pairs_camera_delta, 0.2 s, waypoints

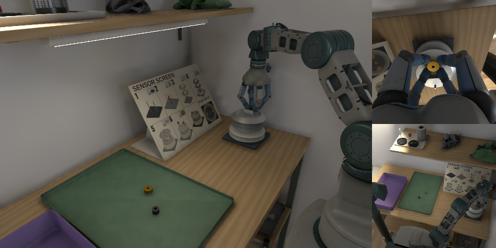R 280 -76 1023, 3 89 45, 4 44 -89, 26, tips 0 -23 157, 21 0 156, 0 21 157, -23 0 157. Base. Camera 532, -3 -89 -45

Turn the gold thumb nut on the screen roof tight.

position x=+0 y=+1 z=+0 rotation rx=+0.9 ry=+33.7 rz=+16.9 grip=-20 thumb thumb_x=+0 thumb_y=+28 thumb_z=-18 index index_x=-38 index_y=+0 index_z=-28 middle middle_x=+0 middle_y=-39 middle_z=-29 ring ring_x=+41 ring_y=+0 ring_z=-30 | base forward=+0 left=+0 turn_left=+0.0
